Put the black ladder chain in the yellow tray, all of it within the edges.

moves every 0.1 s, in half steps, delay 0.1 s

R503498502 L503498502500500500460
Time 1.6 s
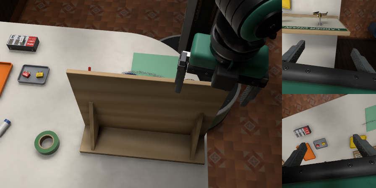C559 R450616401500600499598500478110e422566490 L537613314500600500598500478110e623570349

L504494509498498499460
L504488521497498501460
L504484539493494501460
L506484558487492499462
L506494572481490501500
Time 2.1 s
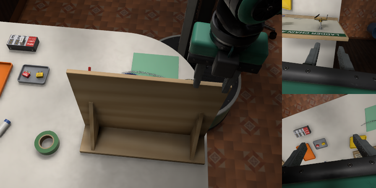C559 R450616400500600499598500478110e422565490 L538610322500600494598499482024e626567351

R501498503 L506512576476492503500
L503532568471492502500
L503548557470494504500
L502560542469498506500e503488506
L501570530468498505500
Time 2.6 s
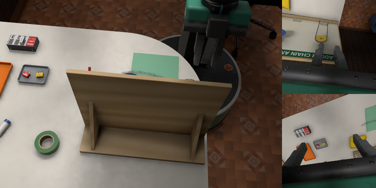C559 R450616401500600499598500478110e422566490 L538620338498595468599498488024e631561353

L498574520468498505500
L497578510467498507500
L498574503469500506500
L499560502475500504500
L502542501482498504500
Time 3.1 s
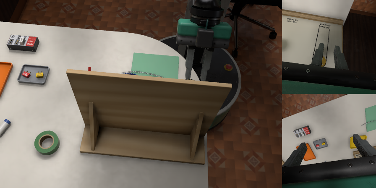C559 R450616401500600499598500478110e422565490 L537639340495582443600499490024e625563353

L502526501489498503500
L502512501495498502500
L502504501
hold
hold
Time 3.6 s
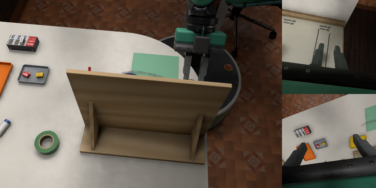C559 R450616401500600499598500478110e422565490 L536643340495579439600500492024e623564352

hold
hold
hold
L505496503
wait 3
L502500497
L501502489
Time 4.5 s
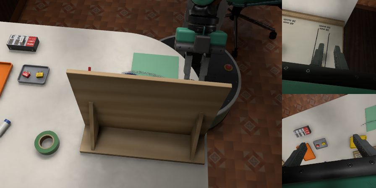C559 R450616401500600499598500478110e422566490 L537643340495579439600500492024e623564352

L500506479
L498510471498502499500
L496512466
L497510469e497508496
L499506477
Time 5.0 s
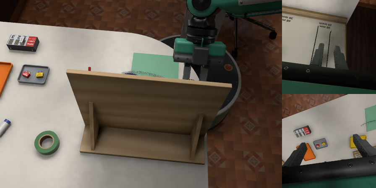C559 R450616401500600499598500478110e422565490 L536646333495579439600500491024e623567351

L501502487
L501500494
hold
hold
hold
L501498503500500500476
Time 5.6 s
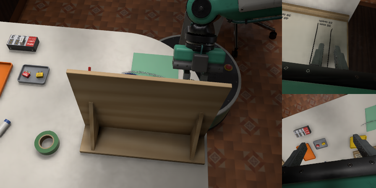C559 R450616401500600499598500478110e422566490 L536647330495579439600500491024e623567351

hold
hold
hold
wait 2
L503498504
L503496511499500502500
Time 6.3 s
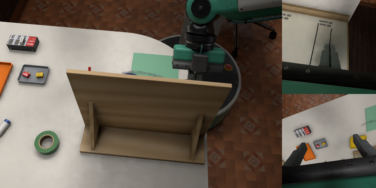C559 R450616401500600499598500478110e422566490 L535647330495579439600499491001e623567351

L504490521
L506470535
L506450547
L506426542
L501406530
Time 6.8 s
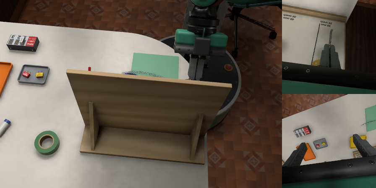C559 R450616401500600499598500478110e422566490 L536639338494578438600500491001e623563353

L490400517
L476406510
L461426508502502501500
L449446510500504500500e460480519
L433472513500506500500e438490516
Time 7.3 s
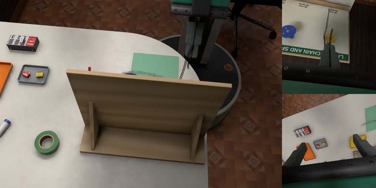C559 R450616401500600499598500478110e422565490 L530617342493579439599501490001e623553359

L420488517500506500500
L410500518500506500500
L402506521499508502500
L400510520499508502500
L404516520499508502500
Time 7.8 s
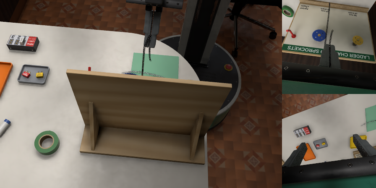C559 R450616401500600499598500478110e422565490 L506615346490579440599500484001e604554363

L414524519499508502500
L428528515499506502500
L443526512499504502500
L456520510499504502500
L473514508
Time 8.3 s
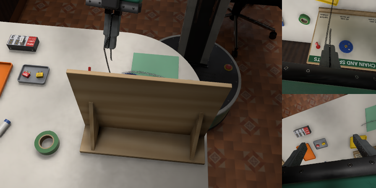C559 R450616401500600499598500478110e423565490 L486622350487579440598500479001e584561368

L484508505
hold
L499498502500502500500
hold
hold
